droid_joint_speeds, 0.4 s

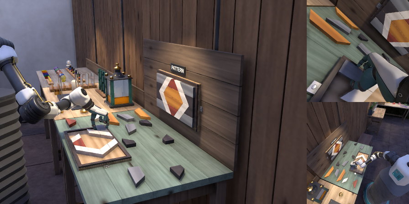R joints -20 41 109 3 -67 66, 350 -473 39, 0 -3 -100, 71 -70 2, 33, tips 16 14 124, 16 77 126, 7 45 63, -10 43 56, -22 42 51. Torso joints 460. Base. Camera -1015 -1329 622, 89 36 -27, 37 -93 -1

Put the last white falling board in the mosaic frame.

[0.37, -0.33, -0.01, -0.20, -0.43, -0.12, 0.58, -0.003, -0.006, 0.000, -0.002, 0.014, 0.000, 0.000, -0.002, 0.022, 0.000, -0.007, 0.020, 0.000, -0.004, 0.015, 0.000, 0.000, 0.000, 0.000]
